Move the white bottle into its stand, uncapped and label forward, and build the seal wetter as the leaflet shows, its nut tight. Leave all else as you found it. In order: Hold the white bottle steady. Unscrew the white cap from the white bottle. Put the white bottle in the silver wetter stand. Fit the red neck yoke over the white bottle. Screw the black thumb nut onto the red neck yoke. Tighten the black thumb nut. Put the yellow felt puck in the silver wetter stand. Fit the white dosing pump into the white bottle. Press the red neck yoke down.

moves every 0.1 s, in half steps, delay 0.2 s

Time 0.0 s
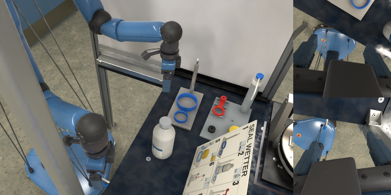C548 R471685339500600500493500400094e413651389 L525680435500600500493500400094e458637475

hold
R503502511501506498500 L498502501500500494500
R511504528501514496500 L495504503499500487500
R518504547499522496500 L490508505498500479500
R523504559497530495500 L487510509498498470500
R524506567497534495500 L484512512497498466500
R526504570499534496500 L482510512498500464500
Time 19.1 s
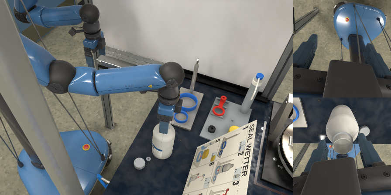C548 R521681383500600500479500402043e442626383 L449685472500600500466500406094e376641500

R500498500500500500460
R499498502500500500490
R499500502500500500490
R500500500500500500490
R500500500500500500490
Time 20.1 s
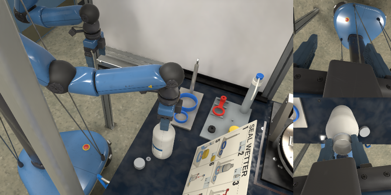C548 R521681383500600500479500402036e442626383 L449685472500600500466500406094e376641500

R499460504
R500450521
R496452543500502500500
R495458569500504500500
R493462590501506498500
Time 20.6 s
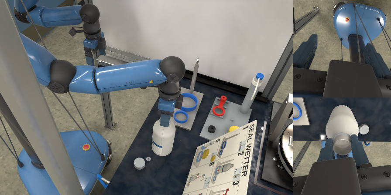C548 R521674386500600500479500402036e442625385 L449685472500600500466500406094e376641500

R493462598501506498500
R492460593500506500500
R493466577500506500500
R494476557501504498500
R497486530501502498500
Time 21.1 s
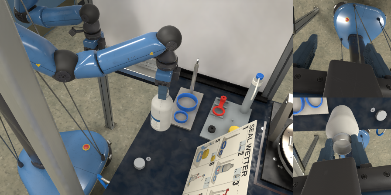C548 R519664410500600500473500404036e443623396 L449685473500600500466500406094e376641500

R498492508
hold
hold
hold
hold
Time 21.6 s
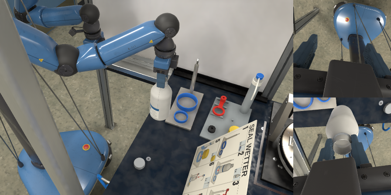C548 R519662415501600500472500404036e443623398 L449685472500600500466500406094e376641500

B501501500
B506503500
B514506500
B521509500
B526512500
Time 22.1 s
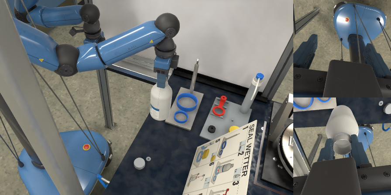C548 R520661415501600500472500404036e446623398 L451685473500600500466500406094e379641500

B531514500
B534515500
B535515500
B534515500
B532515500
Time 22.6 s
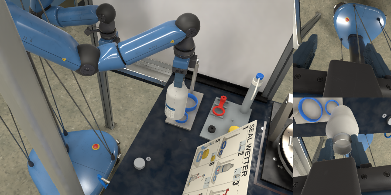C548 R539662417500600500472500404036e465623400 L469686474500600500466500406094e397641501

B528513500
B524511500
B518508500
B511505500
hold
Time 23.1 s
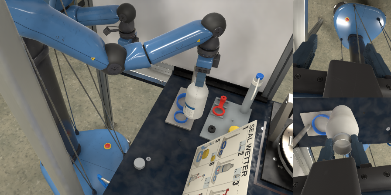C548 R556662418500600500472500404036e481623401 L487686475500600500466500406094e413641503

hold
hold
hold
hold
hold
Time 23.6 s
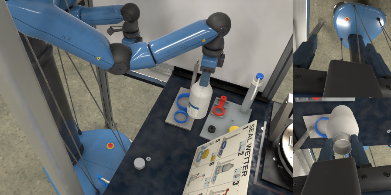C548 R557661418501600500472500404036e481623401 L487685475500600500466500406094e414641503

hold
hold
hold
R495496505
R492498527500502500500
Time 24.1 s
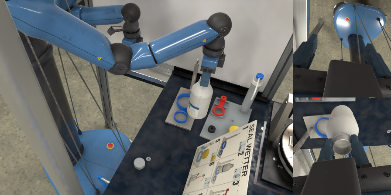C548 R558662418500600500472500404036e482623401 L488686475500600500466500406094e414641503

R489504553500504500500
R485512581500506500500
R481520594499508502500
R480518586500506500500
R484512564500504500500
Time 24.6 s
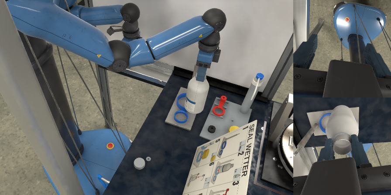C548 R555664432500600500468500405036e480622409 L488685475500600500466500406094e414641503

R491504533
R498498508
hold
hold
R500496500500502500500
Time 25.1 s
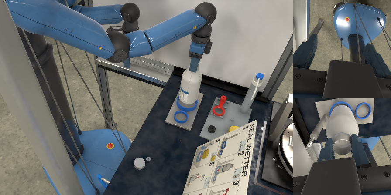C548 R552667443500600500466500406036e479621413 L488685475500600500466500406094e414641503

hold
R499502504
R499516504
R499524504500502500500
R499524502
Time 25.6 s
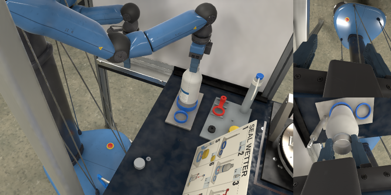C548 R552668443500600500465500406036e479621413 L488685475500600500466500406094e414641503

R500520500
R500518500
R498516499
R498518499
R498514499
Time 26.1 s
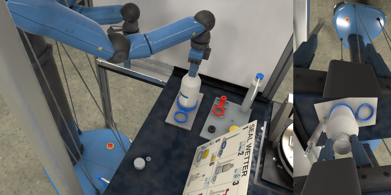C548 R553675444500600500464500407036e479622413 L488685475500600500466500406094e414641503

hold
hold
R500502500500500500520
hold
hold
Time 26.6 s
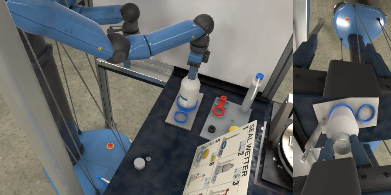C548 R552678444500600500464500407036e479622413 L488685475500600500466500406094e414641503

hold
hold
hold
R500494500 L504498499500500500460
R498476501 L533488495498500493460
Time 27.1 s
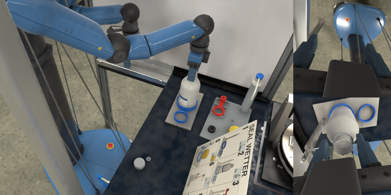C548 R552678444500600500464500407056e479622413 L488685475500600500466500406094e414641503

R498458499501500498500 L564478487494500486460
R492452491499498496500 L586470483492500483500
R483458479498498493500 L599466481493502481500
R464474460495496490500 L604462478495506482463
R445490445494494486500 L604462478494508484500
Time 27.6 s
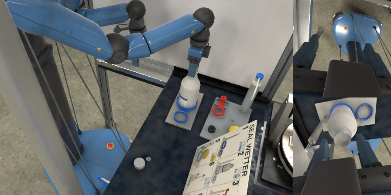C548 R550668442503600499465501406056e476625412 L506679472512599495465499406068e426647496

R433508435494494486500 L602462477494510486500
R428520432495494488500 L598464476496512486500
R424526430496496493500 L599466474497514489500
R424530432497498495500 L601470475496516493500
R423532436 L601474473495518495500
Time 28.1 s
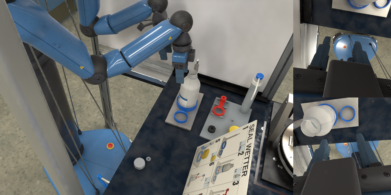C548 R533670425515599496470500405056e455642401 L534669465523597488455500411046e453651488

R420532438 L604480472497520495500
R420528439499500502500 L602488471499524496500
R417526441499500504500 L600494470501524498500
R414526444500500506500 L598508470502524501500
R412524446500500506500 L596522469502524501500
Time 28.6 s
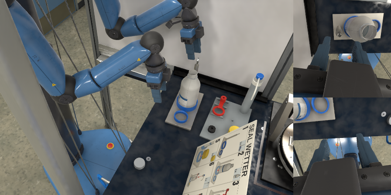C548 R513677409516599495471500404056e431650390 L560665458523596482440500420046e481647482

R412520446500502506500 L587542471501520502500
R411516447502502507500 L576562474503516503500
R410514449502502507500 L560580480504510501500
R409512449502504507500 L546592484
R407510448502504509500 L532600488502496501500
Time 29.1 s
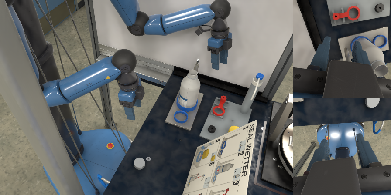C548 R486683393510599497470501405056e405651385 L586679450516597481425499433046e500639478

R406508450502502509500 L523602492500492500500
R407506453502502509500 L516592496499490498500
R407504453500504508500 L513576499499490496500
R417502457500502506500 L504546499
R429502465500502506500
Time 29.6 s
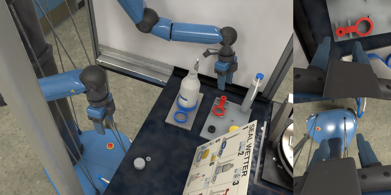C548 R463685380503600499467501406056e382644392 L592702448517597482429499430046e505635476

R460500480
R488500492499500502500
L500502500
hold
hold
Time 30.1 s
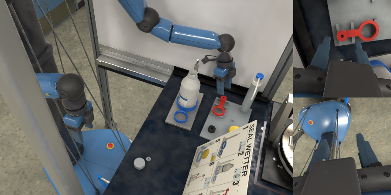C548 R451685374500600500466500406056e377641401 L593705448519597482430500429046e505635476

hold
L501514498500496500500
L504530495500492500500
L507538491500492500500
L511542491500494500486
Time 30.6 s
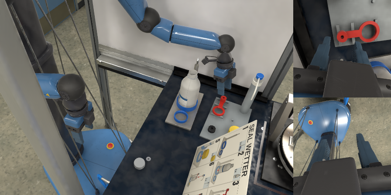C548 R451685374500600500466500406056e377641401 L593708448519597482431500427046e506634476

L509538492
L505528495
L501514498
hold
hold
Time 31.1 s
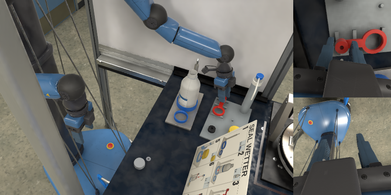C548 R451685374500600500466500406056e377641401 L595718446519597483434500425032e513629473

L500498500500500500468
hold
hold
L500500500
hold
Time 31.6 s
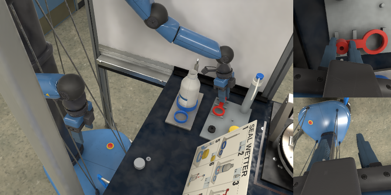C548 R451685374500600500466500406056e377641401 L595718446519597483434500425024e512629473

hold
L500482500
L500464500500502500500
L500454492500506500500
L497450480501512502500
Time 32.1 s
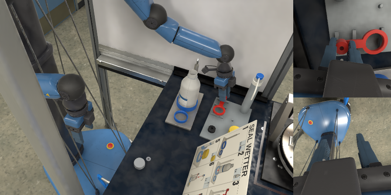C548 R451685374500600500466500406056e377641401 L595713446519597483433500426024e510631474

L491446460503522503500
L483444443503532503500
L470442431501532502500
L457440425501528502500
L443442430501522502500
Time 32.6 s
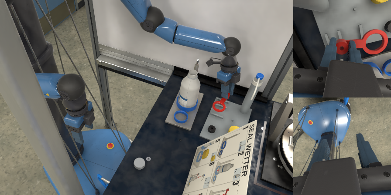C548 R451685374500600500466500406056e377641401 L590697432513597481417500444024e508632470

L436440434500516500500
L432442439498510499500
L429442442498506501500
L427444444498504501500
L426444446
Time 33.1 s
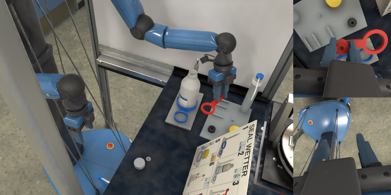C548 R451685374500600500466500406056e377641401 L574682416511597480411501453024e497637465

L426446447498502499500
L423446449
L423444449
L425446451498502501500
L431454457
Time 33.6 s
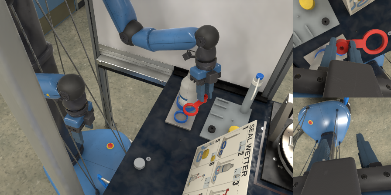C548 R451685374500600500466500406056e377641401 L551665400512597478411501455024e488640460

L445462466
L471478479
hold
L500500500
hold
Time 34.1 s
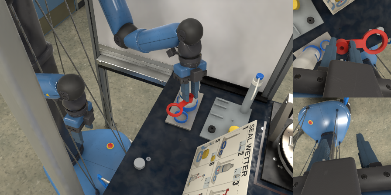C548 R451685374500600500466500406056e377641401 L541659394511597477410500456024e485640457

B500500501
B500500507
B501500520
B501500534
B501500546
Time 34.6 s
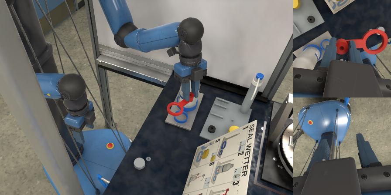C548 R453685375500600500469500405056e379641400 L543659397512597478412500453024e485640459

B501500557
B501500565
B501500570
B501500572
B501500572
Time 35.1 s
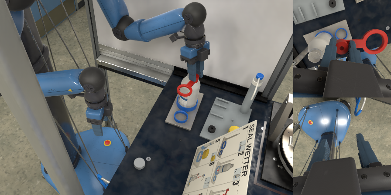C548 R468685385500600500491500400056e390641392 L551659426516597481424500435024e481640473

B501501568
B501500560
B501500552
B501500540
B501500526
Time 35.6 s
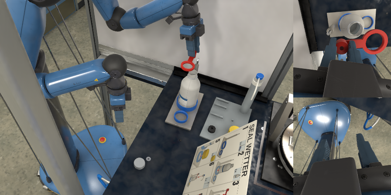C548 R482685399500600500515500401056e404641387 L552659459520597485442500418024e472640488

B500500512
hold
hold
hold
hold
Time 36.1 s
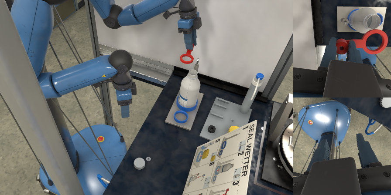C548 R484685402500600500520500402056e407641387 L551659466521597486446500416024e470640490

hold
L508498486500504500500
L518494468500506500500
L523490455500508500500
L524490453501508498500
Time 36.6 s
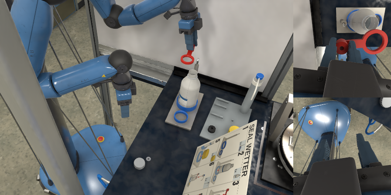C548 R484685402500600500520500402056e407641387 L553658462521597486444500417024e472639489

L521498471499506498500
L520508495498504499500
L519518514500504500500
L517520520500504500500
L510514515
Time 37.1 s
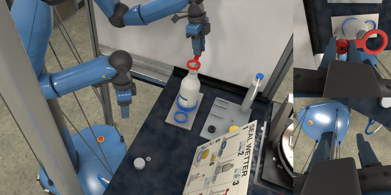C548 R484685402500600500520500402056e407641387 L559660458520597485439500421024e477635486

hold
hold
hold
hold
hold
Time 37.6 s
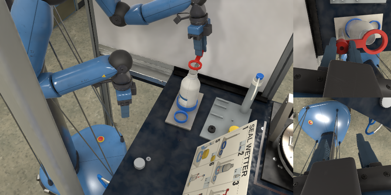C548 R484685402500600500520500402056e407641387 L560661459520597484439500421024e477635487

hold
hold
L496508501
L494518500500498500500
L496518499
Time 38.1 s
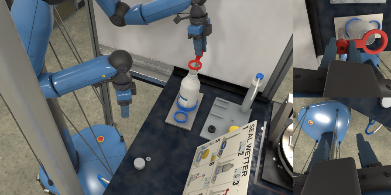C548 R484685402500600500520500402056e407641387 L560662459520597484439500421024e477636487

L498512499
L500510500
L500510500
hold
L500502500
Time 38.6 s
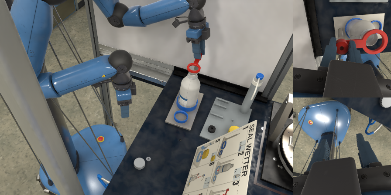C548 R484685402500600500520500402056e407641387 L559666459520597484439500420024e475637488

hold
hold
L500512500
L500524500
L498526501
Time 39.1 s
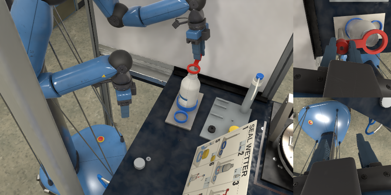C548 R484685402500600500520500402056e407641387 L559667459520597485439500420024e475637488

L498520501
L500518500
L500516500500500500500
L498510499
hold
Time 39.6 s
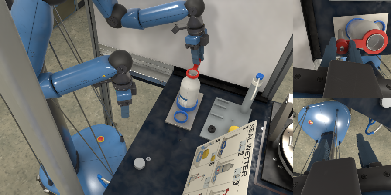C548 R484685402500600500520500402056e407641387 L559674459521597484439500420024e473638488

hold
L499500502500500500518
hold
hold
hold
hold
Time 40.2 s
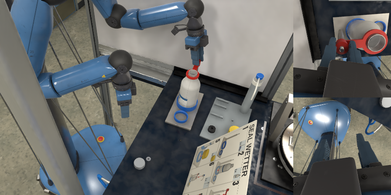C548 R484685402500600500520500402056e407641387 L559674459521597484440500420040e473638488

hold
R515504500500502500494 L498486501
R541512501500508500500 L493464504
R568520503500514500500 L487454509
R588526506499518502500 L480460513499498502500
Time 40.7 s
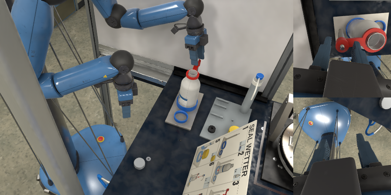C548 R490687403500600500516500401053e411643388 L558669460521596484439500420042e473638489

R596530507499518502500 L462478522501492502500
R598530505499518502500 L440502535503486503500
R596528505500518500500 L421520544503482505500
R596526505500518500500 L408528551503480505500
R596526505500520500500 L404530552503480505500
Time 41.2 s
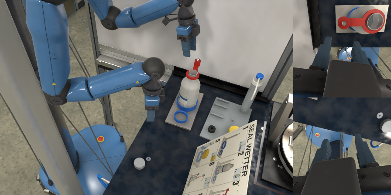C548 R516696404498600500498500400050e437651394 L543668468520597488449500414042e463644492

R596526505500520500500 L404532552503478505500
R598526505500518500500 L406530552503476505500
R600524506500518500500 L406528552502476507500
R601524504501518498500 L404526552502476507500
R599524503499520498500 L402524551502476509500
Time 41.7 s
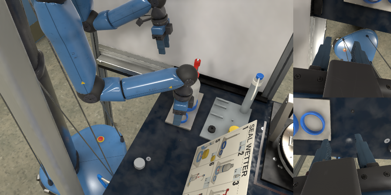C548 R541703405497600500482500402050e464650397 L519675481518598493466500406042e437651499

R598522505499520498500 L400522550502476509500
R598520505499520496500 L401520549504474509500
R591518503499518496500 L401518549504474509500
R576516503499516496500 L401518549501472511500
R551512502499512496500 L399518546501472511500
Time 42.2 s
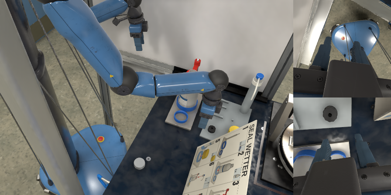C548 R568709406498600500464499407050e490641399 L492681495512599499490500401042e410650502

R521504500 L398516544501472511500
L404514539499472512500
L418512533499476510500
R500500500 L444508521500484506500
L476504510501492504500
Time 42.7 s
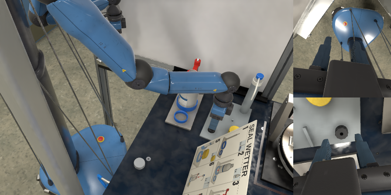C548 R575710407500600500459500409050e497637399 L466685506502600500516499401042e388642495

L497502503
hold
hold
hold
hold
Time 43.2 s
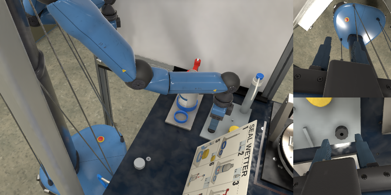C548 R575711407500600500459500409050e497637400 L463685508500600500519500402042e385641493

R498498501
hold
hold
R500500500
hold
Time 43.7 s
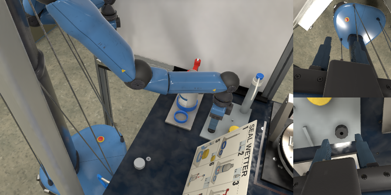C548 R575710407500600500459500409050e497637400 L463685508500600500519500402042e385641493

R498502499
R500514500
R502528501
R502540501
R499546502500500500488
R499538502
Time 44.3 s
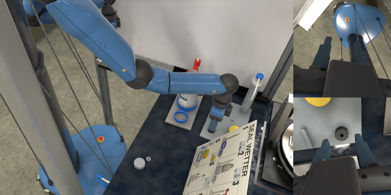C548 R575716407500600500459500409050e498636400 L463685508500600500519500402042e386641493

R500528500
R500516500
hold
hold
R498498499500500500462
